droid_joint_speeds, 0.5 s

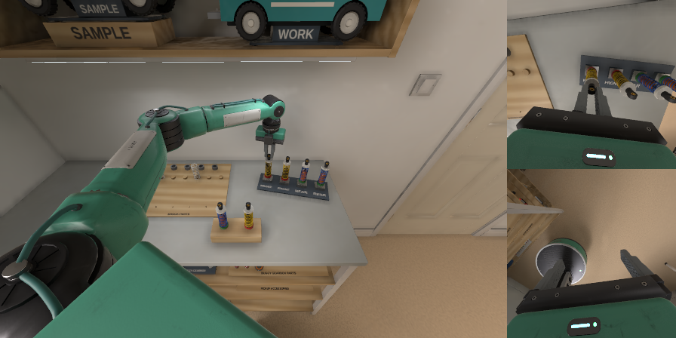R joints 12 78 -16 126 -102 94 -142, 413 -429 145, 0 0 -100, 0 -100 0, 110. L joints 85 40 -89 70 87 -88 -134, 720 317 163, -1 0 -100, 25 -97 0, 15. Torso joints 657. Base. Head 31 41. Camera 127 42 655, 64 38 -66, 51 -86 0

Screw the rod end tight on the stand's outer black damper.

[0.00, 0.00, 0.00, 0.00, 0.00, 0.00, 0.00, 0.00, 0.00, 0.00, 0.01, 0.01, -0.01, 0.00, 0.10, 0.73, 0.000, 0.000, 0.000, 0.000, 0.00, 0.00]
